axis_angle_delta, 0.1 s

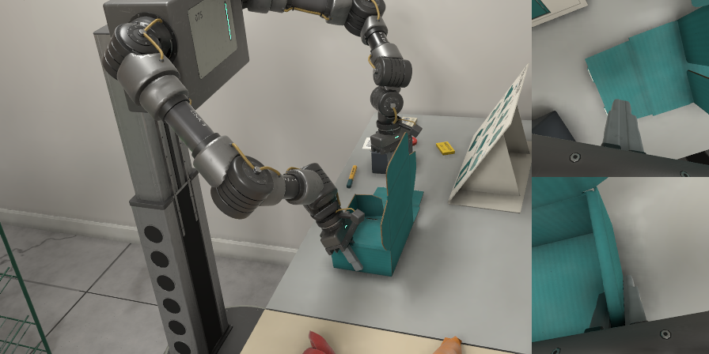R 501 -134 26, 45 0 -89, -3 -100 -1, 9. L 515 215 97, 9 -4 -99, -56 -83 -2, 0. Base. Camera 889 -1364 1031, -38 78 -49, 92 38 -12

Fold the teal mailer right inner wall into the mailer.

right position: 0.0 -0.4 -1.2; rotation: -0.46 -0.86 0.22 1.4; gripper: 0.8
left position: 0.1 2.5 -0.9; rotation: -0.04 0.00 1.00 16.5
base: 0.0 0.0 0.0
